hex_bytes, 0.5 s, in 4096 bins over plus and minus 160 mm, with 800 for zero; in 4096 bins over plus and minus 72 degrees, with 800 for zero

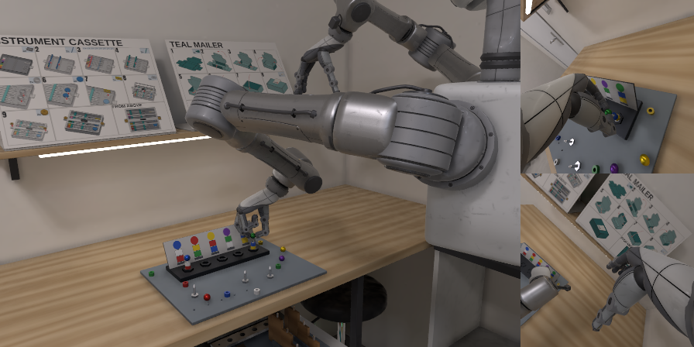R 151 46 1184, 0 100 0, -73 0 69, 104, tips 9 -10 133, 25 112 135, 7 113 135, -11 113 131. L -29 436 1100, -1 100 0, 100 1 0, 2, tips 18 -38 123, 18 -65 124, 7 -48 69, -11 -45 62. Base. Camera 497, -1 23 97, 100 2 0

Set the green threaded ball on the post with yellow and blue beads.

8057FD7FE8008008000008008008008008008008008008008008008008077FE8088038007F4FFF800800800800800800800800800800800800800800800
